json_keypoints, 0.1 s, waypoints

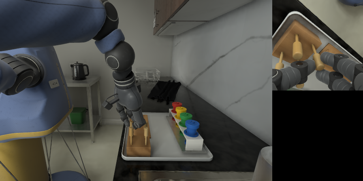R 559 -367 970, 15 38 -91, -53 81 24, 2, tips 0 -14 176, 15 14 179, -15 8 177. Base. Camera 525 -839 1219, 9 96 -26, 100 -9 1
{"arm": {"points": [540.5, -411.9, 1079.8, 564.8, -375.9, 967.4, 552.9, -357.8, 972.8], "thumb": [0.0, -14.1, 176.5], "index": [15.2, 13.6, 178.8], "middle": [-15.2, 7.8, 176.6]}, "base": [0.0, 0.0, 0.000]}

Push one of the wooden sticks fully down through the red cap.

{"arm": {"points": [541.4, -411.6, 1096.2, 565.2, -374.8, 984.0, 554.4, -358.3, 989.0], "thumb": [0.0, -9.2, 174.4], "index": [15.2, 6.5, 176.8], "middle": [-15.2, 7.7, 176.5]}, "base": [-0.7, -0.2, 0.000]}
